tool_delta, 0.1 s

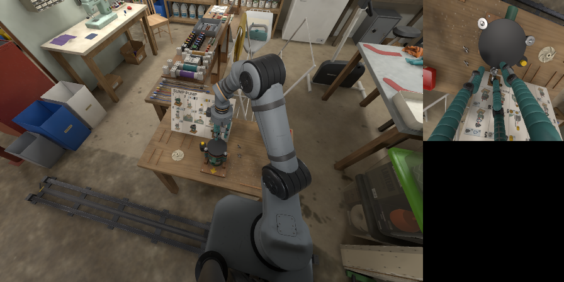R 47 698 489, 0 100 -1, -70 0 -71, 44. Base. Head 15 57. Camera 915, 0 84 54, 100 0 0

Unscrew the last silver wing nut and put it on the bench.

R500500500499500558500 B500500500
